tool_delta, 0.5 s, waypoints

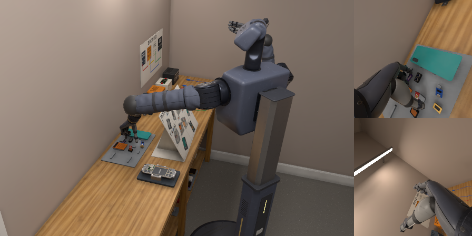R 330 502 1954, -99 -11 10, 11 -5 99, 96, tips 15 -12 123, 21 106 124, 4 106 125, -13 107 122, -28 104 102. L -227 1091 1643, 10 98 -20, 69 -21 -69, 59, tips 15 4 125, 15 -97 126, 6 -43 74, -10 -40 66, -22 -38 59. Base. Camera 1135, 2 50 87, 100 -4 0

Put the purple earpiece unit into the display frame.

R500500500500500500500 L496499511500500500499t500500500i500500500m500500500r500500499l500500500 B500500500
